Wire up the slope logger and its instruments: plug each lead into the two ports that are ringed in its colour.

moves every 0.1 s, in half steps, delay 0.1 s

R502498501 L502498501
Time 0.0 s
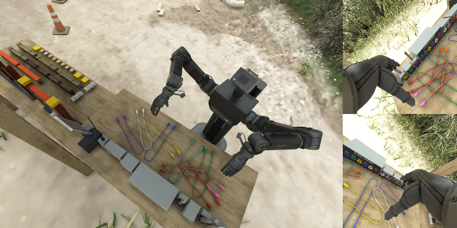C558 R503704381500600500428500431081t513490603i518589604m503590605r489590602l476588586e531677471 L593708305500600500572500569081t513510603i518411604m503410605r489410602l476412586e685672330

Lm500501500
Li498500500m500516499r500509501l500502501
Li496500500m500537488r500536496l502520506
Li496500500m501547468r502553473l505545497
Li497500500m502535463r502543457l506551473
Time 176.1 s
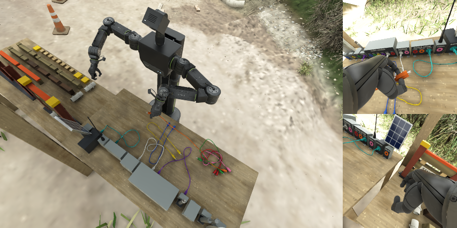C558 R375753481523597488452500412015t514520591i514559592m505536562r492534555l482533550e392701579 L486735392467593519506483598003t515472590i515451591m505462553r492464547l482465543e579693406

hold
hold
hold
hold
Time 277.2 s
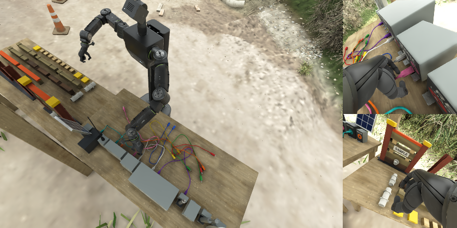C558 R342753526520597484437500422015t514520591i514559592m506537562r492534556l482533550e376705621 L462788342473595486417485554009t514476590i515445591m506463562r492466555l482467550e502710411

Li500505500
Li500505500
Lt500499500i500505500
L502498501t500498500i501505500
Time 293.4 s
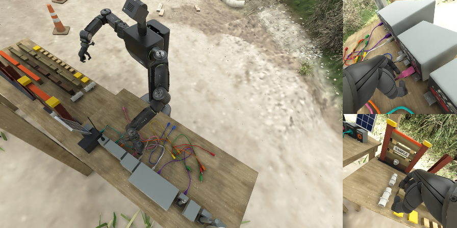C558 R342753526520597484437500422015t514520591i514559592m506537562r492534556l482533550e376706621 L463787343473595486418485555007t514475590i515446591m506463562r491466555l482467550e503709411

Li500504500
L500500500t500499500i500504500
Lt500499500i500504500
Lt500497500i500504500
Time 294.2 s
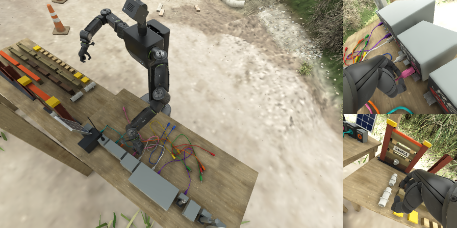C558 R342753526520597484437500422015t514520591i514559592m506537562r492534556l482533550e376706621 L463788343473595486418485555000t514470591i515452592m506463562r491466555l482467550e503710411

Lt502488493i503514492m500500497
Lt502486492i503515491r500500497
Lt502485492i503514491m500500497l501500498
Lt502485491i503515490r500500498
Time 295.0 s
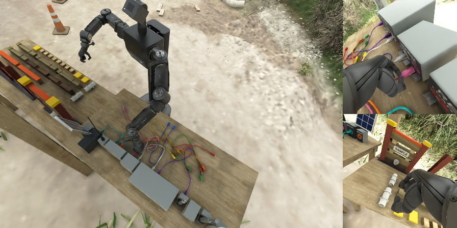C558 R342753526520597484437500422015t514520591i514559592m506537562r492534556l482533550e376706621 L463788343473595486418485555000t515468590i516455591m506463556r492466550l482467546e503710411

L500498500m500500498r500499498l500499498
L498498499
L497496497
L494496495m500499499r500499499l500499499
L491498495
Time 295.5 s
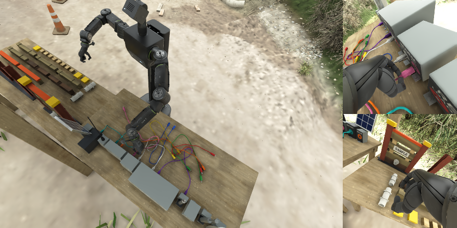C558 R342753526520597484437500422015t514520591i514559592m506537562r492534556l482533550e376706621 L463787342473595486418485555000t514468590i516455591m506463553r492465548l482466544e502710411

L488498492
L485500493
L485500490r500499499
L482500490
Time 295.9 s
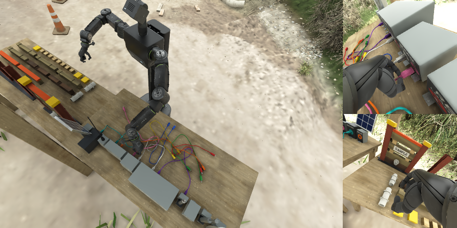C558 R342753526520597484437500422015t514520591i514559592m506537562r492534556l482533550e375706621 L462787342473595486417485554000t513468590i516454592m506462553r492465548l482465543e501710411

L481500489
L479500487
L478500486
L476500485
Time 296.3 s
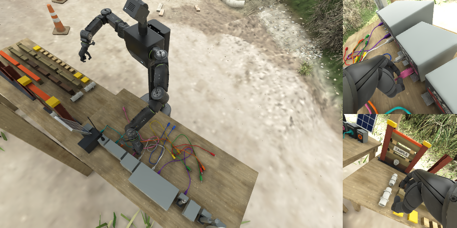C558 R342753527520597483437499422015t514520591i514559592m506537562r492534556l482533550e375706621 L462787342473595486417485554000t512468590i516454592m506462553r492464547l482465543e499711411

L476500485
hold
hold
hold
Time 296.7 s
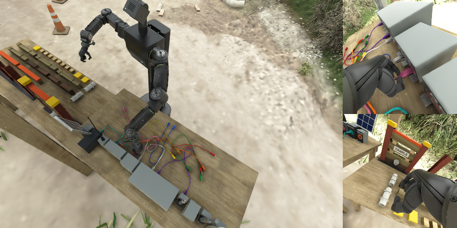C558 R342753527520597483437499422015t514520591i514559592m506537562r492534556l482533550e375706621 L461787341473595486417485554000t512467589i515453592m506462553r492464547l482465543e498711411

hold
L491500495
L500498500
L503498503
L505498504
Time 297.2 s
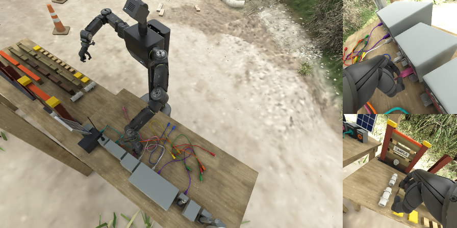C558 R342753526520597484437500422015t514520591i514559592m506537562r492534556l482533550e375706621 L461787341473595486418485554000t513467589i516453592m506462553r492464547l482465543e500711411

L502498504
hold
Lt502492495i502511493m500501502r500501501l500500501
Lt501502499i500499498m500500505r500501503l501502503
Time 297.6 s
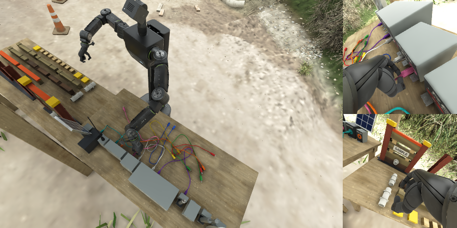C558 R341753526520597484437500422015t514520591i514559592m506537562r492534556l482533550e376706621 L462788341473595486418485555000t514467589i516453592m506462553r492464547l482465543e501710411

L497498500t500510502i498491500m499501508r500503506l501502506
Lt500511502i498490500r500501507
Lt500509501i499491500m500500502
L502496501t500503500i499497500m500500502
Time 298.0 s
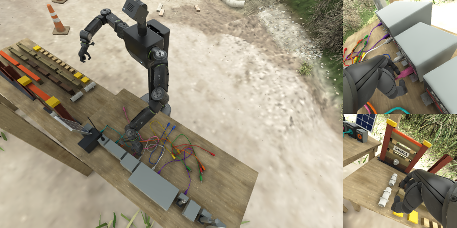C558 R341753526520597484437500422015t514520591i514559592m506537562r492534556l482533550e376706621 L461787341473595486418485555012t514478591i514444591m505463561r492466555l482467549e501710411

L505482504l500500501
L508466509
L516446522i500501500
L525434538t500502500i500498500
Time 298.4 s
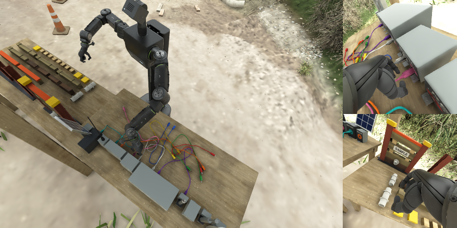C558 R342753526520597484437500422015t514520591i514559592m506537562r492534556l482533550e376706621 L462784342473595486418485555012t514478591i514443592m505463562r492466555l482467550e504708411

L530434557500508500500e583452508
L528442572500518500500t500502500e589460514
L517462578498530499500
L500478577498540499500
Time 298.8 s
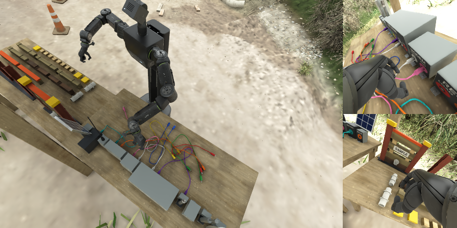C558 R342753526520597484437500422015t514520591i514559592m506537562r492534556l482533550e376705621 L466774352472595487422485561015t514480591i514441592m505463562r492466555l482467550e517702413

L487492573498546499500
L477500570497550500500
L472504569497550500500
L471506567497550500500
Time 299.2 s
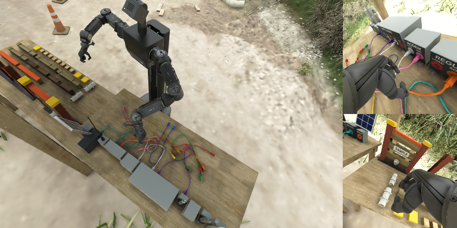C558 R342753526520597484437500422015t514520591i514559592m506537562r492534556l482533550e376705621 L463774363470595493440487579015t514480591i514441592m505463562r492466555l482467550e525701415

L471506567497550500500
L469506566497550500500
L469506566496552502500
L469506566496552502500
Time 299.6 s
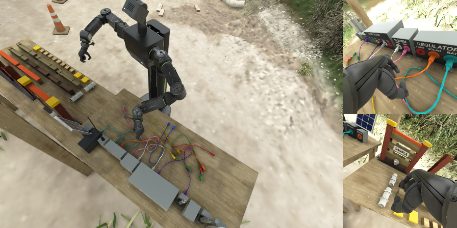C558 R342753526520597484437500422015t514520591i514559592m506537562r492534556l482533550e376705621 L458775373470595499463489592015t514480591i514441592m505463562r492466555l482467550e529702417

L471506567496550502500
L472506566496550502500
L469506566496550502500e512500505
L471506564497550503500e507498504
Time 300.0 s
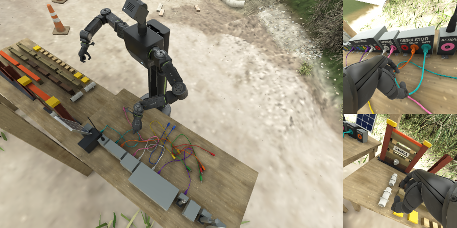C558 R342753526520597484437500422015t514520591i514559592m506537562r492534556l482533550e376705621 L453776384470595505490491599015t514480591i514441592m505463562r492466555l482467550e532702419

L469506566497550503500
L472506566497550503500
L469506566497550503500
L471506564497550503500
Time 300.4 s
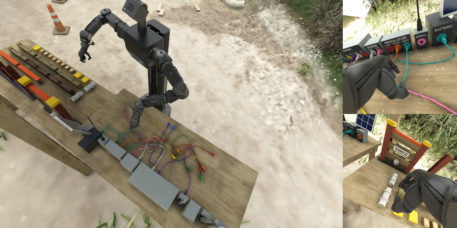C558 R342753526520597484437500422015t514520591i514559592m506537562r492534556l482533550e376705621 L448777394471595512517493598015t514480591i514441592m505463562r492466555l482467550e533702419

L469506566497550503500
L469506566497550503500
L469506566499552504500
L469506566499552504500
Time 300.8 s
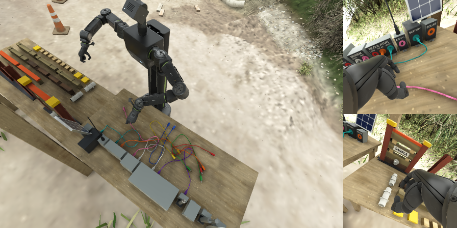C558 R342753526520597484437500422015t514520591i514559592m506537562r492534556l482533550e376705621 L442778405474595518544495590015t514480591i514441592m505463562r492466555l482467550e533703419

L471506564499550504500e484494491
L471506564499550504500e479496490
L471506564499550504500e475498489
L469508566499550504500e471500488
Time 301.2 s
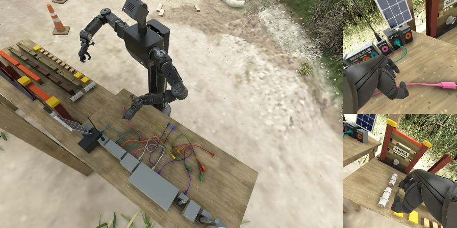C558 R342753526520597484437500422015t514520591i514559592m506537562r492534556l482533550e375705621 L437779415478595524567497574015t514480591i514441592m505463562r492466555l482467550e530703417

L469506566499550504500e468494485
L471506564500550506500e464500487
L473504556500544506500e465502488
L476504548502538504500e469502489
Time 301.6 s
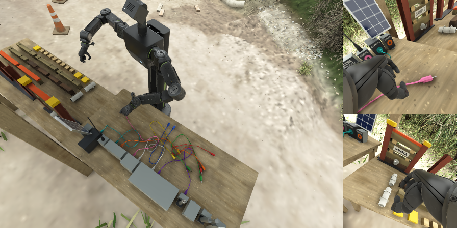C558 R342753526520597484437500422015t514520591i514559592m506537562r492534556l482533550e375705621 L432780425483594529584499554015t514480591i514441592m505463562r492466555l482467550e525703415

L483502538500528503500
L489502528500522503500
L496502517
L498500509
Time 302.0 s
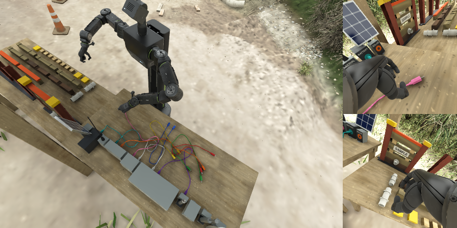C558 R342753526520597484437500422015t514520591i514559592m506537562r492534556l482533550e376705621 L430781430486594531591500542015t514480591i514441592m505463562r492466555l482467550e522703414

hold
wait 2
L498508509
L491518519500502500500
L485538532
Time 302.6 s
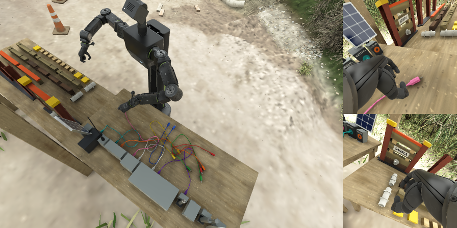C558 R342753526520597484437500422015t514520591i514559592m506537562r492534556l482533550e376705621 L430782431486594531591500541015t514480591i514441592m505463562r492466555l482467550e521704414

L479554540501504498500
L484558534
L489550522
L498542509
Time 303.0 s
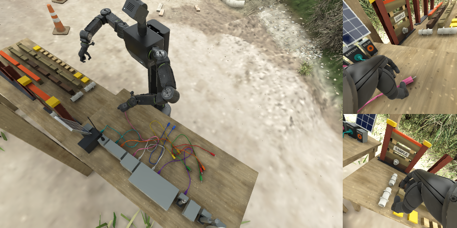C558 R341753526520597484437500422015t514520591i514559592m506537562r492534556l482533550e376705621 L427789436487594532592499539015t514480591i514441592m505463562r492466555l482467550e516711413

L502536504
L503528503
L502522501
hold
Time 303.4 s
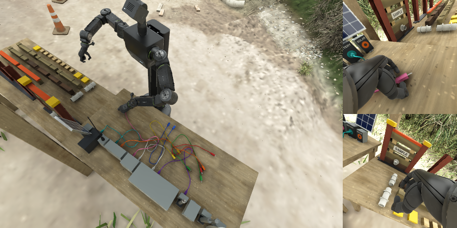C558 R342753526520597484437500422015t514520591i514559592m506537562r492534556l482533550e376705621 L426795437487594532592499539015t514480591i514441592m505463562r492466555l482467550e514714414

hold
L503502500
hold
hold
